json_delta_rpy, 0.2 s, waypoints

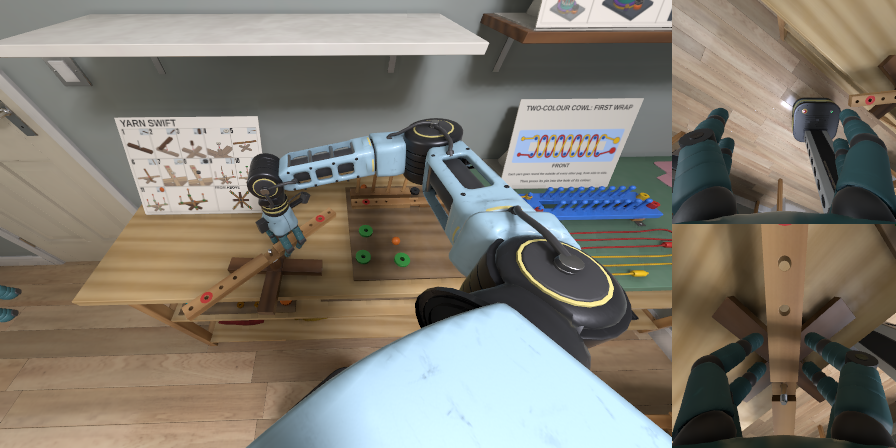R 472 -145 83, 0 0 -100, -99 -14 0, 42, tips 19 -29 131, 19 29 131, -19 29 131, -19 -29 131. L 467 313 282, 0 0 -100, 0 -100 0, 112, tips 19 66 131, 19 -66 131, -19 -66 131, -19 66 131. Base. Head -37 51. Camera 115 -45 584, 51 -38 -77, -60 -80 0

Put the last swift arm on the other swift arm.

{"right": {"position": {"x": 0.0, "y": -0.2, "z": 0.1}, "grip": 0.41, "thumb": {"thumb_x": 0.0, "thumb_y": -1.8, "thumb_z": 0.0}, "index": {"index_x": 0.0, "index_y": 1.5, "index_z": 0.0}, "middle": {"middle_x": 0.0, "middle_y": 2.3, "middle_z": 0.0}, "ring": {"ring_x": 0.0, "ring_y": -2.5, "ring_z": 0.0}}, "left": {"position": {"x": -0.1, "y": -0.2, "z": 0.1}, "rotation": {"roll": 0.1, "pitch": -0.1, "yaw": 0.0}}, "base": {"forward": -0.1, "left": -0.1, "turn_left": 0.0}}
